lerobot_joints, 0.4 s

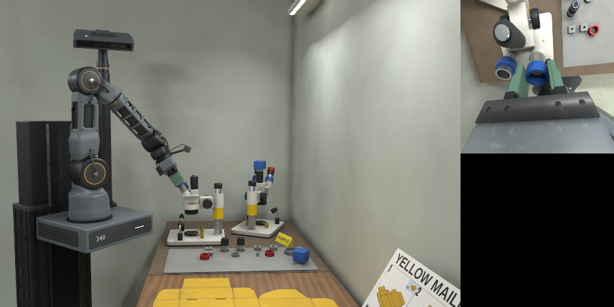R joints -75 -7 143 -45 24 72, 201 314 1051, 39 34 -85, 66 -75 0, 35. Torso joints 546. Base. Camera 1295 -915 1306, -56 82 -9, 82 57 1
{"j1.pos": -75.1, "j2.pos": -7.3, "j3.pos": 142.7, "j4.pos": -45.0, "j5.pos": 24.4, "j6.pos": 72.1, "grip.pos": 38, "t1.pos": 546.3, "forward.pos": 0.0, "left.pos": 0.0, "turn_left.pos": 0.0}

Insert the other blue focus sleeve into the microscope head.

{"j1.pos": -74.6, "j2.pos": -5.8, "j3.pos": 142.4, "j4.pos": -46.4, "j5.pos": 23.5, "j6.pos": 73.4, "grip.pos": 1, "t1.pos": 546.3, "forward.pos": -0.2, "left.pos": 0.0, "turn_left.pos": 0.0}
